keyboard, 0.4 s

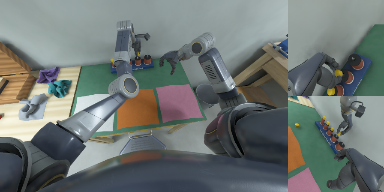R 139 432 431, -1 100 0, -61 0 79, 70, tips 15 4 125, 24 89 125, 6 89 125, -10 40 66, -22 39 59. L -48 451 605, 0 100 -1, -22 -1 -98, 13, tips 15 -30 124, 25 -57 126, 7 -58 125, -10 -43 56, -22 -42 51. Base. Head -8 61. Camera 1394, 0 87 49, 100 0 0

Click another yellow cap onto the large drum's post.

L> d1 f7 w1 x13 thumb -1 4 2 index 0 -2 1 middle 0 -2 1
